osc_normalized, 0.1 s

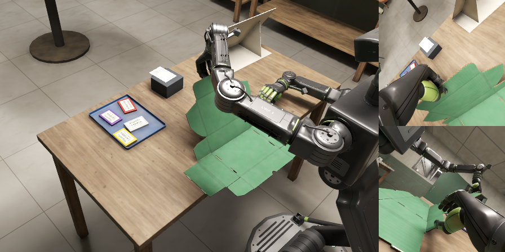R 446 -95 873, -11 80 -59, -9 58 81, 30, tips 15 24 125, 21 69 126, 4 70 126, -12 70 121, -28 72 109. L 595 119 1046, -39 3 -92, -92 10 39, 0, tips 16 -40 124, 21 -52 126, 5 -52 125, -12 -51 122, -28 -51 109. Base. Camera -222 1030 1921, 52 -51 -69, -66 -75 5

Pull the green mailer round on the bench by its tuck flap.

[0.000, 0.002, 0.001, 0.000, 0.000, 0.000, 0.38, 0.000, 0.000, 0.000, 0.000, 0.000, 0.000, 0.000, 0.000, 0.000, 0.000, 0.000, 0.000, 0.000, 0.000, 0.000, -0.001, 0.018, 0.001, 0.005, -0.001, 0.018, 1.00, 0.000, 0.000, 0.000, 0.000, 0.000, 0.000, 0.000, 0.000, 0.000, 0.000, 0.000, 0.000, 0.000, 0.000, 0.000, 0.000, 0.000, 0.000]
